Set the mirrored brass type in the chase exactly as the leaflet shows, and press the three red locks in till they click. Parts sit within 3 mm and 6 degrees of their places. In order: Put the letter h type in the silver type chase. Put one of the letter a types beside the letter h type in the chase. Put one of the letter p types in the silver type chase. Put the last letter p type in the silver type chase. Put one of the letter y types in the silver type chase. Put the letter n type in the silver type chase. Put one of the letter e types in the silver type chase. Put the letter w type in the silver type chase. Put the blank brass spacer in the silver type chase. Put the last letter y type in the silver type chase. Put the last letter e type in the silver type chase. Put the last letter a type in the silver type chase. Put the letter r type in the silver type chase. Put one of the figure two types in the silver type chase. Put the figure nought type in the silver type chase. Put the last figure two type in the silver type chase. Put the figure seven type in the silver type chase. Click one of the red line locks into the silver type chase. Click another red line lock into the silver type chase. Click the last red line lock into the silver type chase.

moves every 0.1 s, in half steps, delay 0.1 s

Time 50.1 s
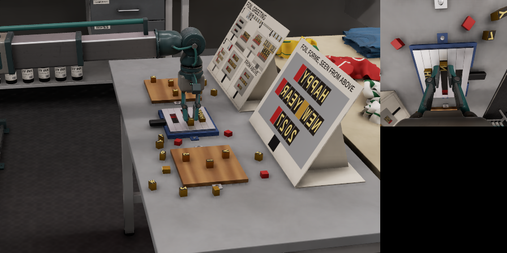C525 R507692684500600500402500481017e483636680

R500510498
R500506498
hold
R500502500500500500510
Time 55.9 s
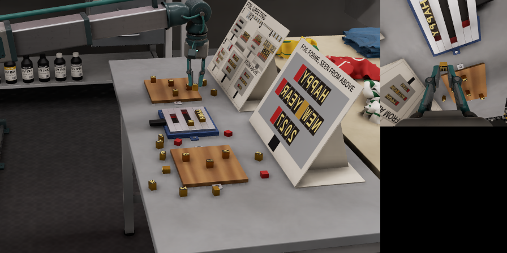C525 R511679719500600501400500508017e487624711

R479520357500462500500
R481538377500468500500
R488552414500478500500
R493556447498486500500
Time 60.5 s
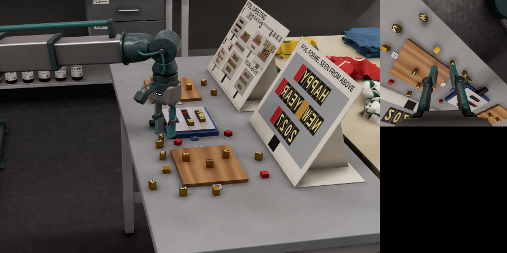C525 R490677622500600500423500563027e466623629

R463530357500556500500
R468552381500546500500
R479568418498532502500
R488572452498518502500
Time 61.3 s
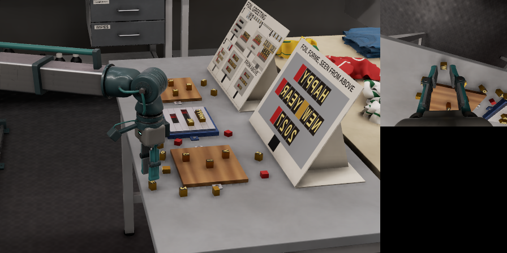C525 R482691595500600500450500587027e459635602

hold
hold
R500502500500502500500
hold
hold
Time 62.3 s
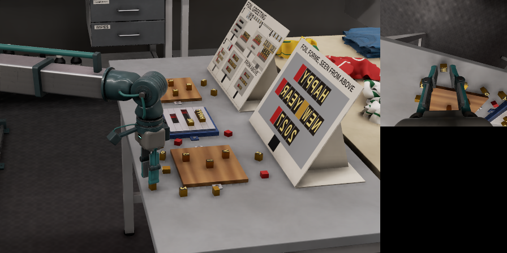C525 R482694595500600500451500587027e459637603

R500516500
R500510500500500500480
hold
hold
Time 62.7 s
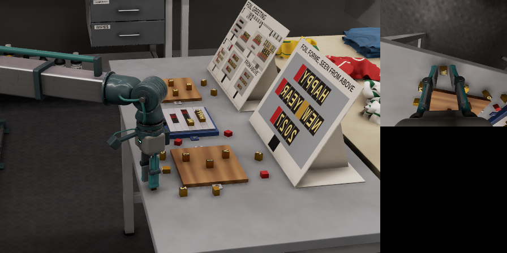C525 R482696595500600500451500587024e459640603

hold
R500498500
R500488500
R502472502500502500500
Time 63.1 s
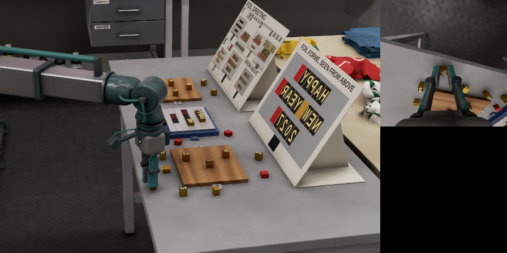C525 R482696595500600500451500587017e459640603

R502440509500506500500
R506416520500512500500
R509406543500524500500
R517414567500536500500
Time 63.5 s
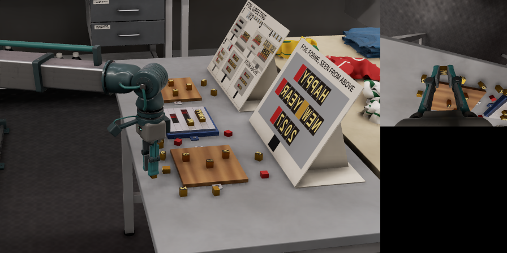C525 R483686597500600500455500589017e459633604

R524442599500556500500
R530468627500570500500
R534488646500582500500
R537496655500586500500
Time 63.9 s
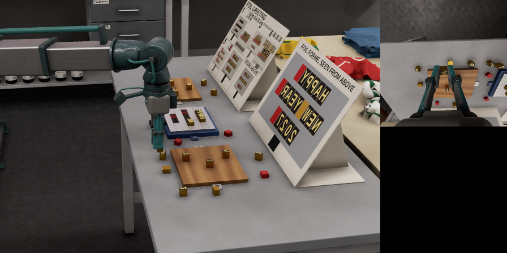C525 R487677613500600500485500599017e462623616

R538500657502588500500
R540500658502590498500
R540500660502590498500
R538500659500590498500
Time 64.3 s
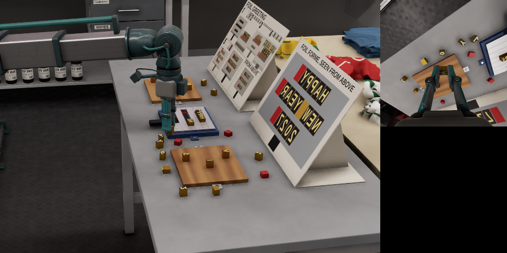C525 R493677639500600500535500594017e468623638

R538500659500590500500
R538500657500590500500
R538502657502588500500
R537508653502586500500
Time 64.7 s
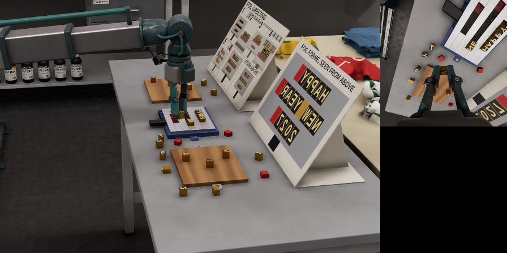C525 R500677666500600499577501564017e474623662

R533526636502576498500
R526546610500564498500
R517560573500544498500
R509564543500526500500
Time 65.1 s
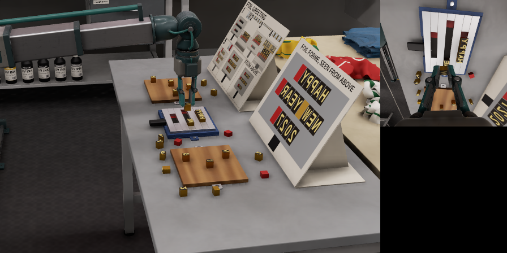C525 R505682688500600500596500527017e480626682

R504550519
R501534506
R500518500
R500508500
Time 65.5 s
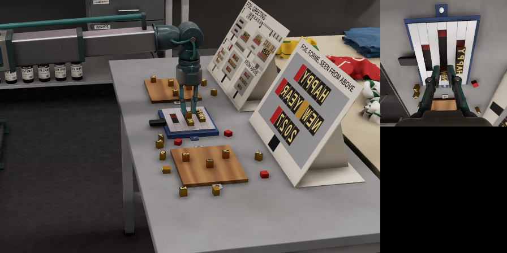C525 R506690691500600500598500520017e481634687

hold
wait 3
R501502496
R502504492
R502508492
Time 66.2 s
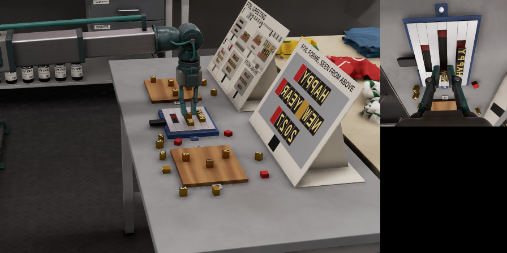C525 R506690691500600500598500520017e481635687

R501510494
R500512498
R500512498
R500510498
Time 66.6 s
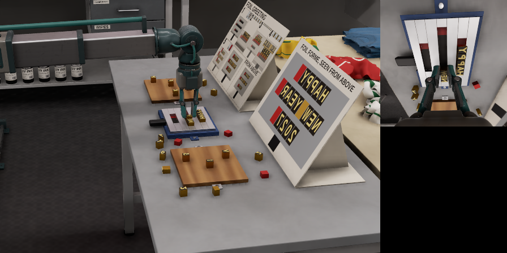C525 R506692690500600500598500520017e482636686

R500508498
hold
R500504498500500500510
hold
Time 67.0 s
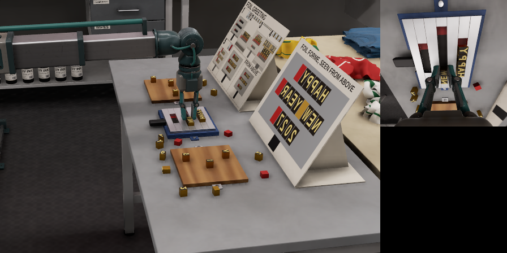C525 R506693690500600500598500520017e482637686

hold
R500500500
hold
hold
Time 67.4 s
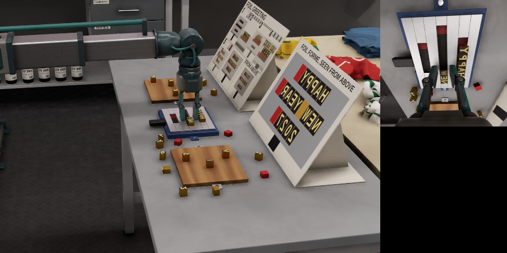C525 R506694690500600500598500520027e482637685

hold
hold
R500500502
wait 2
R500488500
R500470498500502500500
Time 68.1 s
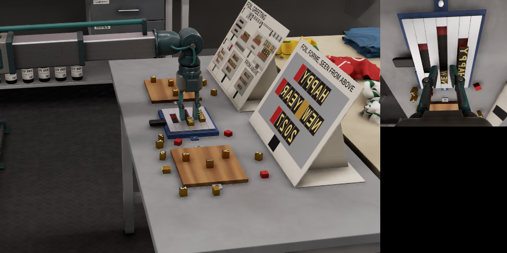C525 R506694690500600500598500520027e482637686

R502442488500506500500
R506420473500512500500
R510418443500524500500
R516430413500536500500
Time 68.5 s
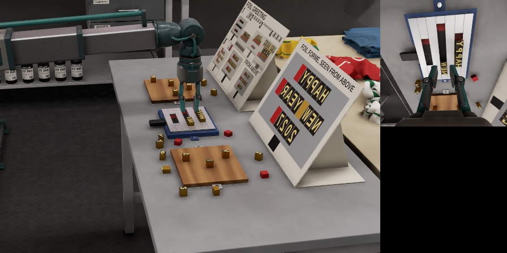C525 R507684688500600500599500516027e482631684

R521458382500550500500
R526480358500560500500
R529494345500566500500
R530498341500568500500
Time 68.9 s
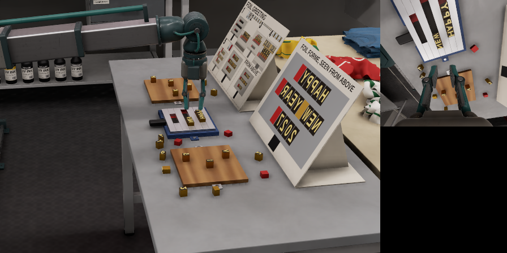C525 R510677668500600500599500487027e485623669

R530500339500568500500
R530500339500568500500
R530500339498568500500
R530500339498568500500
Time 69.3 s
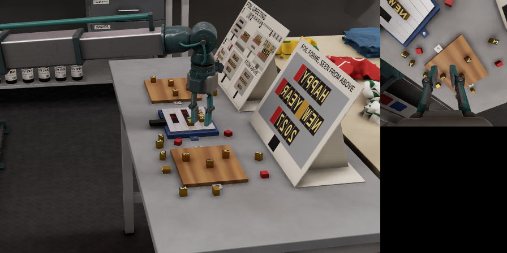C525 R515677641500600501587501450027e490622645

R530500341498568500500
R530502341500568500500
R529506343500566500500
R528516347500564500500
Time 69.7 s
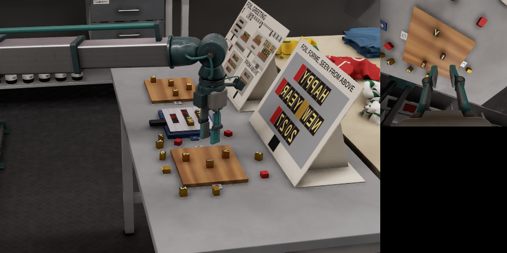C525 R520677615500600501561501421027e495622622

R524538368498554500500
R520560396498544500500
R512572435498528500500
R506570462498516500500
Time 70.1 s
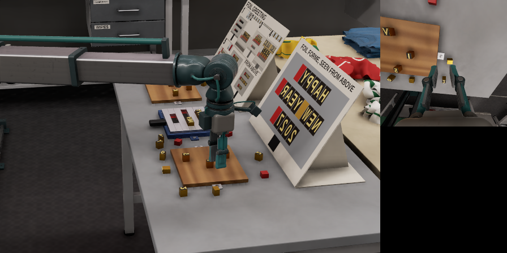C525 R524683594500600500534500406027e500627602

R501554486
R501534494500502500500
R500518498
R500510500
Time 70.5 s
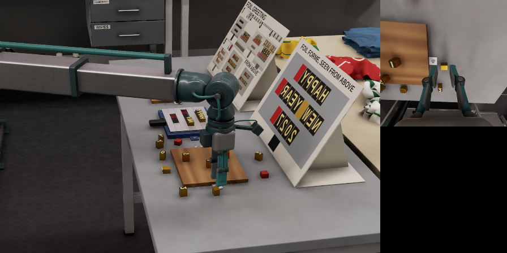C525 R525692591500600500529500404027e501635598

hold
hold
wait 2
R500506500
R500514498500502500500
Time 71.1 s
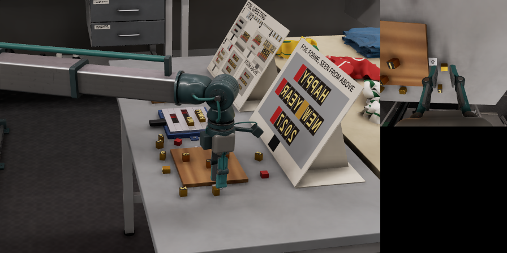C525 R525693591500600500529500404027e501637597

R500518498
R500518498
R500512500
R500508500500500500480
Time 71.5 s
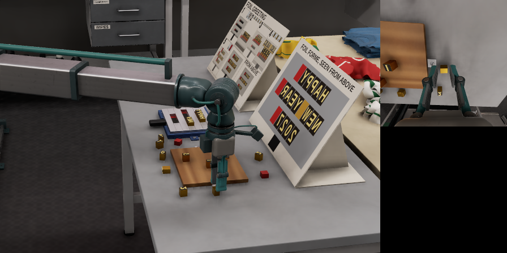C525 R525695590500600500529500404027e501639597

hold
hold
hold
hold
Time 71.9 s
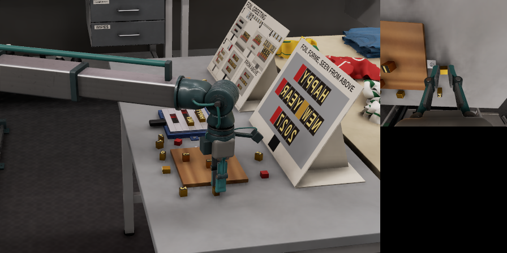C525 R525696590500600500529500404018e501640597

hold
R500498500
R500486500
R500470502
R498438512500496500500
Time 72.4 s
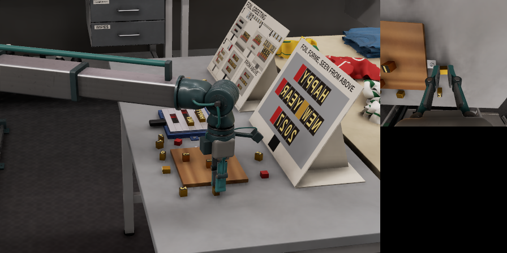C525 R525696590500600500529500404017e501639597

R495412523500490500500
R491404551500480500500
R485416579500468500500
R479446616500454500500
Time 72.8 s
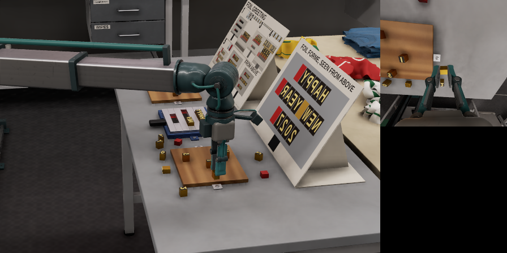C525 R524684594500600500533500406017e500629600

R474472642500442500500
R469490657500436500500
R468498663500434500500
R468500663500434500500
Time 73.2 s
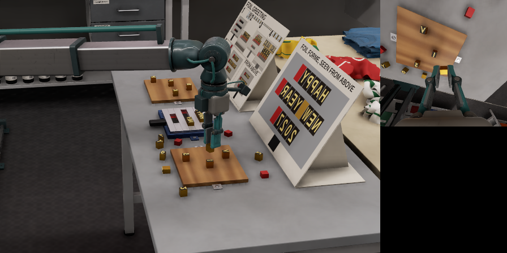C525 R521677612500600500555500417017e496622619

R469500665500434500500
R469500665502434500500
R469500665502432500500
R470500663502432500500
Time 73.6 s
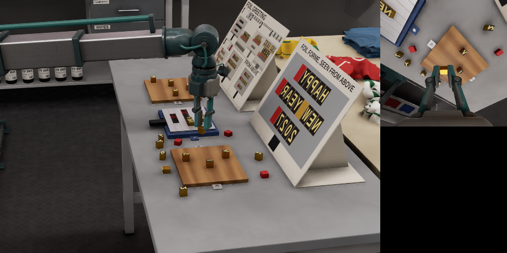C525 R515677642500600499585499448017e490623644

R470500663500432500500
R469500665500434500500
R470504663500436500500
R471522647502440500500
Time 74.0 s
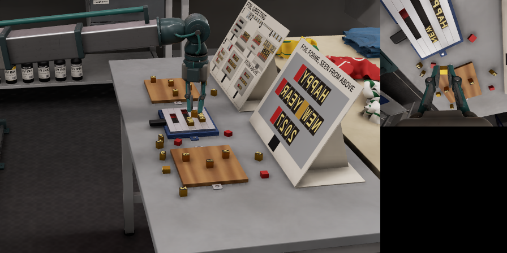C525 R510677670500600500599500484017e485623668

R475542626502448500500
R483560588502464500500
R490564555500478500500
R495552525
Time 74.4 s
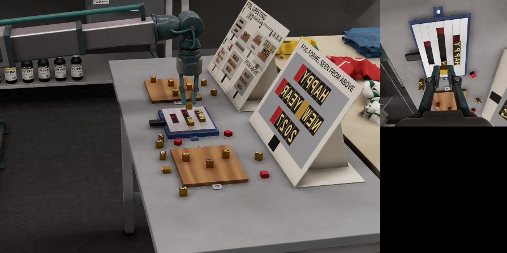C525 R506682692500600500599500515017e481627687

R498536510
R498520502
R500510500
hold
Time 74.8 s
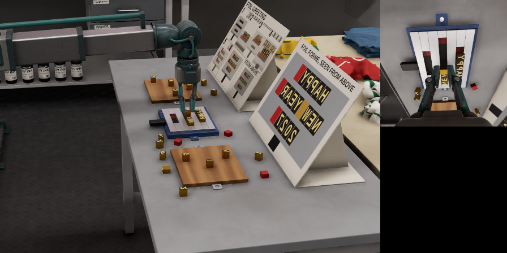C525 R505690695500600500598500520017e480634690

hold
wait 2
R500502498
R501504494
R501508494
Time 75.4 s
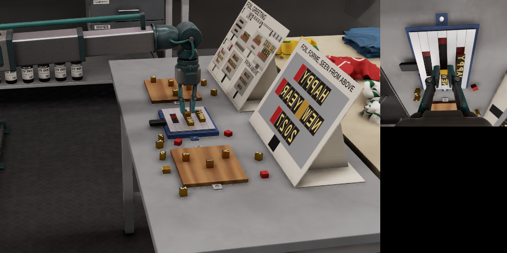C525 R505690695500600500598500519017e480634690

R501510496
R500512498
R500512498
R500510498
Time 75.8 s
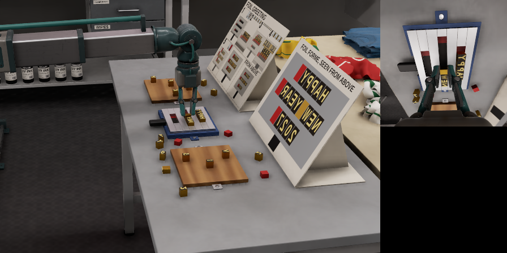C525 R505692694500600500598500519017e480636689

R500508498
hold
R498502498500500500510
hold
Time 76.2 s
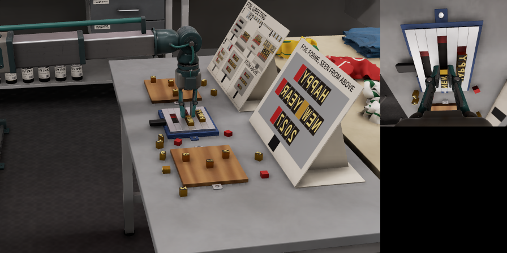C525 R505693694500600500598500519017e481637689

hold
R500500500
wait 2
R500488500
R499470496500498500500
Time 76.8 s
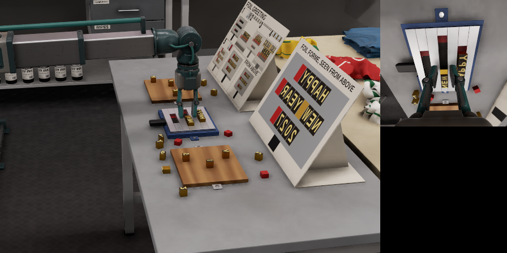C525 R505693694500600500598500519027e480637689

R492444482500494500500
R481428463500488500497
R462432429500478500500
R446450397500466502497
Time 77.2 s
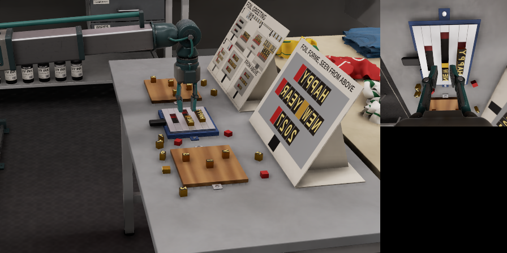C525 R504686691500600500597500522026e479631687

R433474371500458502500
R427494360500454500500
R428516366500456500500
R435536380500462500500
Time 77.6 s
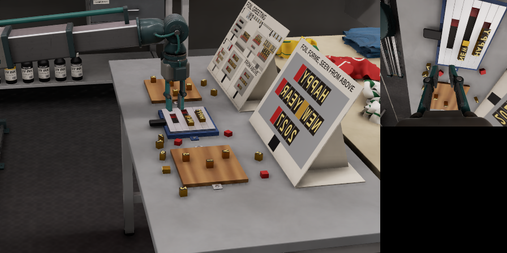C525 R494680673500600500591500542023e470625670

R453554412500472500500
R471562445500482502500
R487552473
R496536491
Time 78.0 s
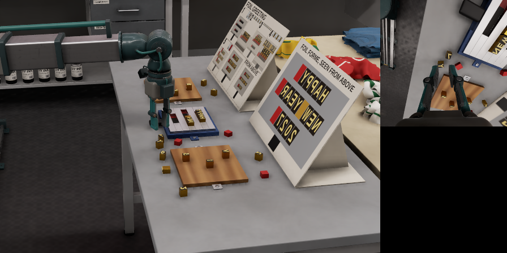C525 R485687656500600501581499558023e460632655

R498520498498500500500
hold
R500504500
hold
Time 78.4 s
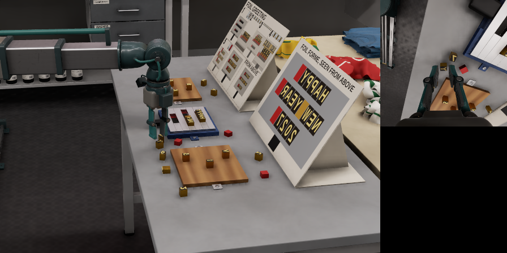C525 R485692655500600500580500559023e460636654

hold
R500510500
R500518500
R500524500
R500522500
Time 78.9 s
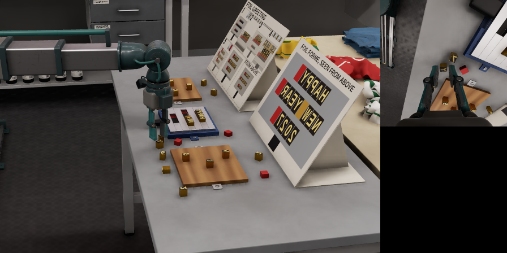C525 R485693655500600500580500559023e460637654

R498516500
R500510500500500500484
hold
hold
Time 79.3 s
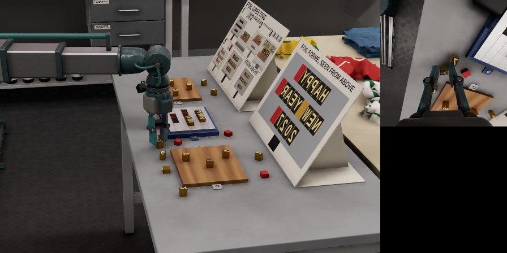C525 R485696655500600500580500559023e460640654

hold
R500500500
R500490500
R500474502
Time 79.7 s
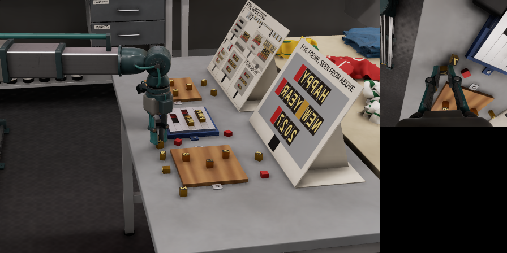C525 R485697655500600500580500559017e460640654

R504446509500502500500
R510422522500506500500
R521416547500514500500
R533426575500522500500
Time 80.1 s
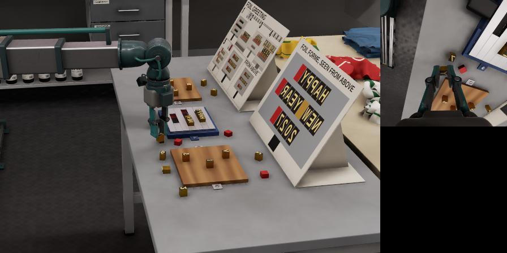C525 R485690656500600500581500558017e460634656

R547452604500530500500
R557476625500536500500
R563494638500540500500
R562504640502540500500
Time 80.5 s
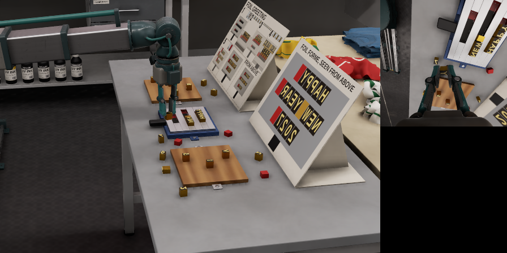C525 R492680671500600500589500546017e467625669

R557518629502536500500
R548534610502530500500
R535548577500522498500
R521552547500514498500
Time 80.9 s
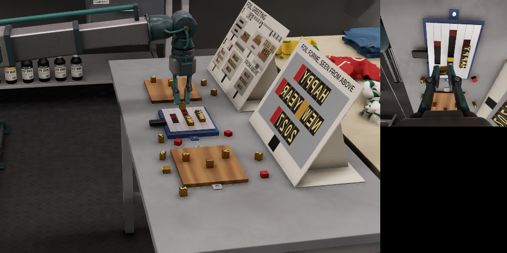C525 R502682692499600500597501526017e478627688

R510542521
R503528507
R500514502
R500508500
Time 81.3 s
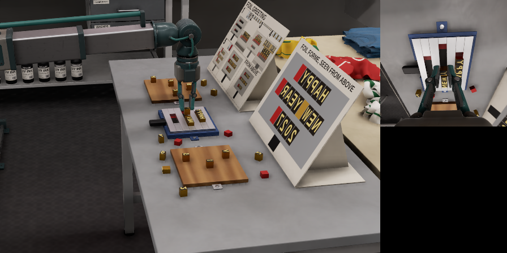C525 R505689698500600500598500520017e480634693

R500504500
hold
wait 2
R501502496
R501504494
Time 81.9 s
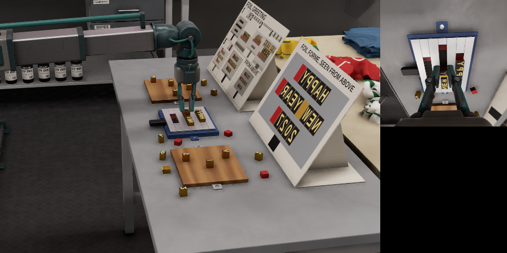C525 R504690698500600500598500520017e480635693

R501508494
R501510496
R501512496
R501512496
